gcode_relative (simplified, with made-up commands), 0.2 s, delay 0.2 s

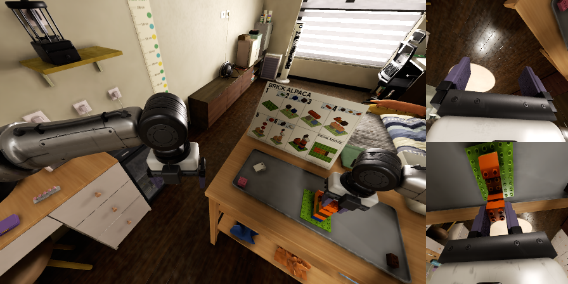R 440 -370 119, -1 0 -100, -50 -86 0, 30. L 442 78 252, 0 0 -100, 0 -100 0, 94. Base. Camera 242 0 571, 72 0 -69, 0 -100 0

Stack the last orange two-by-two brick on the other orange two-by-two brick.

T1 G91 G1 X0.1 Y0.9 Z-2.2 A0.0 B0.0 C0.0 S18.9
